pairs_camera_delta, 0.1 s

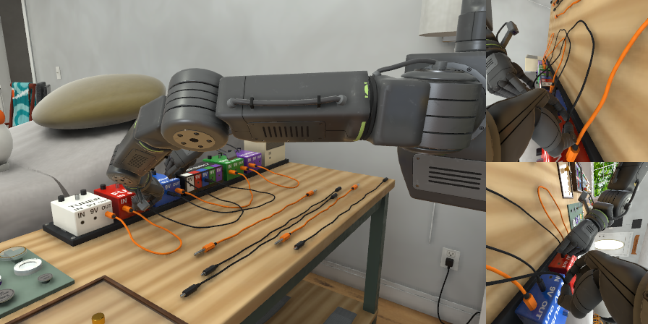R -188 39 974, -50 65 57, -61 20 -77, 0, tips 14 31 90, 16 46 92, 5 37 56, -8 35 51, -18 34 45. L -250 115 902, -47 68 56, -62 20 -76, 0, tips 14 -30 90, 15 -47 92, 6 -37 57, -8 -35 51, -18 -34 46. Base. Camera 1135, -1 -97 -25

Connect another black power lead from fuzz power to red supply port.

R: position x=+12 y=-2 z=+9 thumb thumb_x=+0 thumb_y=+3 thumb_z=-1 index index_x=+0 index_y=-3 index_z=-2 middle middle_x=+0 middle_y=+0 middle_z=+0 ring ring_x=+0 ring_y=+0 ring_z=+0 little little_x=+0 little_y=+0 little_z=+0 | L: position x=+5 y=-15 z=-5 rotation rx=+0.3 ry=-0.3 rz=+0.2 grip=+7 thumb thumb_x=+0 thumb_y=+5 thumb_z=+0 index index_x=-1 index_y=-6 index_z=+0 middle middle_x=+0 middle_y=+0 middle_z=+5 ring ring_x=+0 ring_y=+0 ring_z=+2 little little_x=+1 little_y=+1 little_z=+2 | base forward=+0 left=+0 turn_left=+0.0
